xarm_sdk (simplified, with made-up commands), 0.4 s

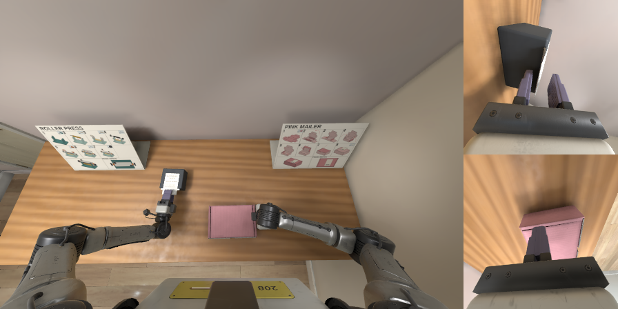R 211 -131 138, 0 0 -100, -100 -2 0, 0. L 321 326 80, 98 -3 -17, 17 -1 99, 30. Base. Head 0 69. Camera 216 0 907, 36 0 -93, 0 -100 0
right.set_servo_cartesian([210.7, -131.0, 137.5, 179.9, -0.1, -89.1])
right.set_gripper_position(0)
left.set_servo_cartesian([320.6, 326.3, 80.3, 99.9, 0.0, 88.0])
left.set_gripper_position(271)
base.move(0.0, 0.0, 0.0)
head.move(-0.1, 68.7)

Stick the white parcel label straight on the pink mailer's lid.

right.set_servo_cartesian([210.4, -130.8, 137.5, 179.9, -0.1, -89.1])
right.set_gripper_position(3)
left.set_servo_cartesian([320.3, 326.4, 80.3, 100.0, 0.0, 88.0])
left.set_gripper_position(0)
